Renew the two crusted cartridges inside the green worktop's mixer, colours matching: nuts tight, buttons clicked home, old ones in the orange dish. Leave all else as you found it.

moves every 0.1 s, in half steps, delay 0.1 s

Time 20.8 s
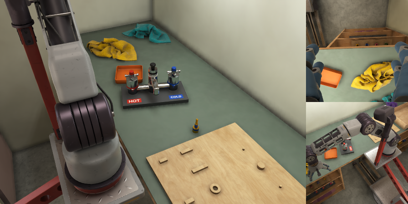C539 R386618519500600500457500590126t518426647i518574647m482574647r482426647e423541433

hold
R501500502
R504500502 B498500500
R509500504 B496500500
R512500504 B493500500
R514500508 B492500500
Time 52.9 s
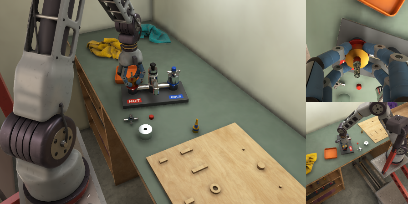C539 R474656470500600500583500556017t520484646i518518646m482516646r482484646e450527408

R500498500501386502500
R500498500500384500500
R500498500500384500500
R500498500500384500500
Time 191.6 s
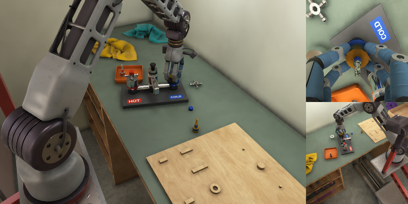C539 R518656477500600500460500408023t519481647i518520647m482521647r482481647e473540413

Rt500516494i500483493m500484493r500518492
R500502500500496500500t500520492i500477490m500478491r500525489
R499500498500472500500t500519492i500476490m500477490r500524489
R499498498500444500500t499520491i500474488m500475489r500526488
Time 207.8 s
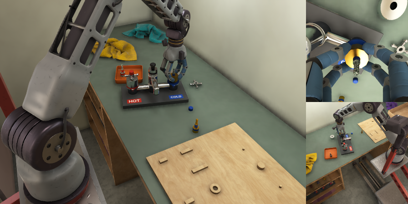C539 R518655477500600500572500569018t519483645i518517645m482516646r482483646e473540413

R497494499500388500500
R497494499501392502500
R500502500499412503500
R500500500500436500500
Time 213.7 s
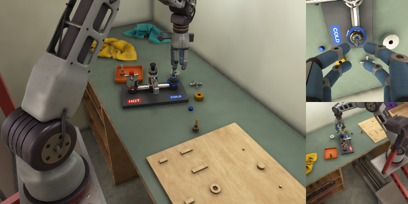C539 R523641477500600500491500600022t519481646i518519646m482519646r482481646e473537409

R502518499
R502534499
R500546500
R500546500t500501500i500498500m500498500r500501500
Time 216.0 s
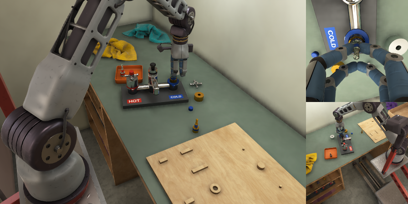C539 R523652477500600500491500600005t519489645i518511645m482505643r482495643e475541412

R500488500
R500488500
R500488500
R500486500
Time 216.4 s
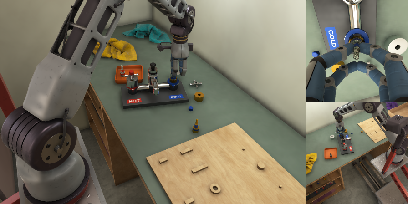C539 R523651477500600500491500600006t519489646i518511646m482505643r482495643e475540412

R500484500
R500480500
R500478500
R499478498
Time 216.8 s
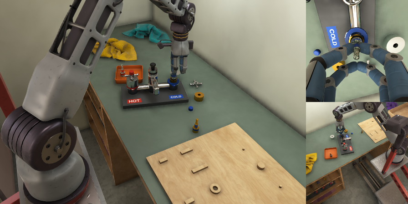C539 R523648478500600500491500600005t519489646i518511646m482505643r482495643e474539411

R500486500
hold
hold
hold
hold
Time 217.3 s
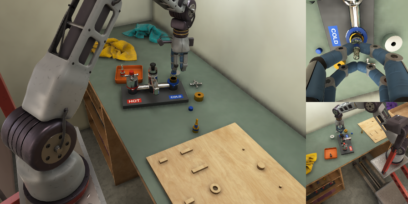C539 R523646477500600500491500600005t519489646i518511646m482505643r482495643e474538410

hold
R499502498
hold
R500500500
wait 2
R493482504
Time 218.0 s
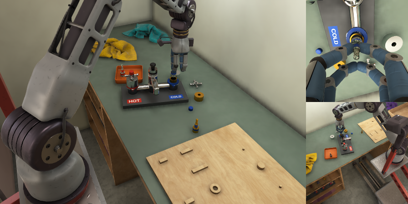C539 R523646477500600500491500600005t519489646i518511646m482505643r482495643e474538410

R481468512
R453476531
R427498550
R408510560
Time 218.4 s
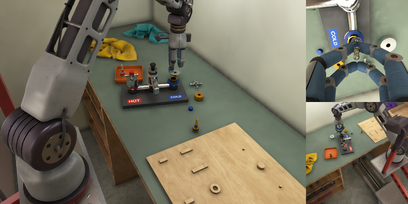C539 R518642480500600500491500600005t519489646i518511646m482505643r482495643e471537411

R404512562
R403516563
R405516564
R405514564
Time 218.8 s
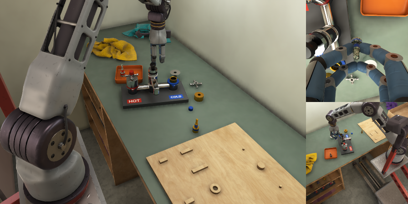C539 R498644493500600500491500600005t519489646i518511646m482505643r482495643e462539418

R407518562
R418536553
R436552542
R464552525
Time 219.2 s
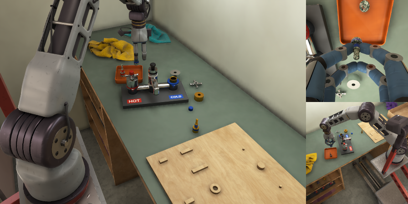C539 R479649506500600500491500600005t519489646i518511646m482505643r482495643e454544426

R485542509
R498522501
R500508500
hold
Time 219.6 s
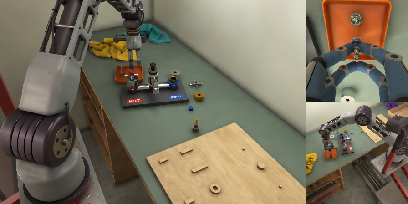C539 R474658509500600500491500600005t519489646i518511646m482505643r482495643e452548431

hold
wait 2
R500514500
R500526500
R500534500
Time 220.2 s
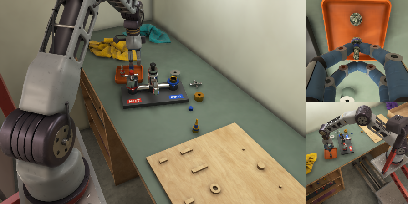C539 R474659509500600500491500600005t519489646i518511646m482505643r482495643e452549431

R500530500
R500526500
R500516500
hold
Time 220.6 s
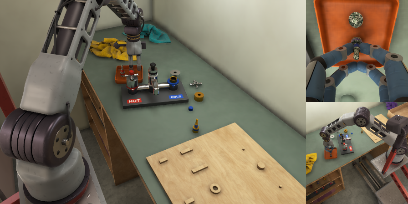C539 R474666509500600500491500600005t519489646i518511646m482505643r482495643e453552433

R500502500
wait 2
Rt500511495i500485493m500488494r500512494
R500500500t500499500i500499500m500499500r500501500
Ri500501500m500501500r500499500
R500500500
Rt500500499m500500499r500500499
Rt500499500i500501500m500500499r500499500
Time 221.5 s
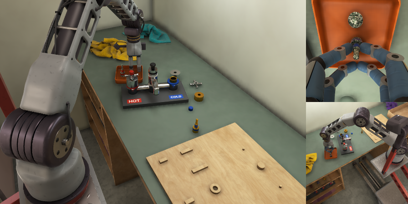C539 R474666509500600500491500600010t519486646i518513646m482507644r482493644e453552433

Rt500495500i500505500m500505500r500495500
Rt500493501i500507500m500509502r500492502
Rt500495500m500510502r500491502
R500490500t500499500m500507502r500493502
R500470500m500505501r500495501
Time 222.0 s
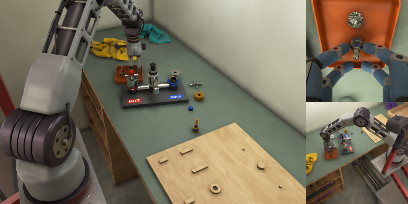C539 R474666509500600500491500600022t519480646i518519646m482516645r482485645e453552433

R500444500m500503501r500497501
R500418500t500500501
R502400496
R506392491
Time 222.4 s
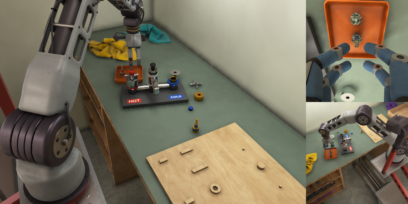C539 R474653509500600500491500600023t519481647i518520646m482519646r482481646e452547430

R517402475
R534418453
R549442432
R559470416
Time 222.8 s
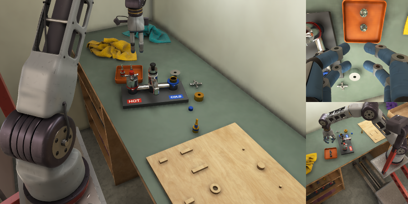C539 R480633502500600500491500600023t519481647i518520646m482519646r482481646e452537420

R562490410
R562498407
R563498409
R565500408
